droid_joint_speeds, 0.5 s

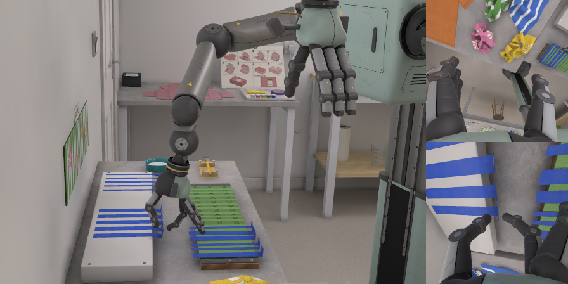R joints 81 16 -119 72 -54 -11 -14, 614 -133 77, 20 -7 -98, -93 30 -22, 19, tips 0 -19 145, 23 102 129, 0 17 146, -23 102 130. L joints -31 143 27 82 -78 45 -155, 548 425 527, 0 0 -100, 0 -100 0, 126, tips 0 76 145, 23 -74 147, 0 -74 147, -23 -74 147. Torso joints 867. Base. Camera 1093 1246 720, -39 -88 -27, -92 40 3

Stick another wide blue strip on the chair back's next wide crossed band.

[-0.01, 0.00, 0.00, -0.01, 0.01, -0.01, 0.00, 0.85, 0.000, 0.000, 0.000, 0.000, 0.000, 0.000, 0.000, 0.000, 0.000, 0.000, 0.000, 0.000, 0.00, 0.00, 0.00, 0.00, 0.00, 0.00, 0.00, 0.00, 0.000, 0.000, 0.000, 0.000, 0.000, 0.000, 0.000, 0.000, 0.000, 0.000, 0.000, 0.000, 0.000, 0.000, 0.000, 0.000]
